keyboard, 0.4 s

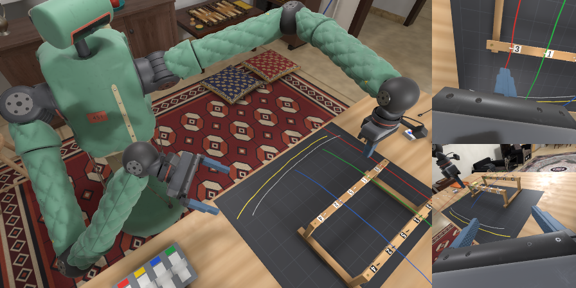R 3 551 318, 92 31 -23, -24 0 -97, 110. L 461 607 476, 6 99 -10, -85 0 -52, 0. Camera 1586, -1 76 65, 100 1 0

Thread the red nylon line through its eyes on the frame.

L> d13 r2 s21 i1 q1
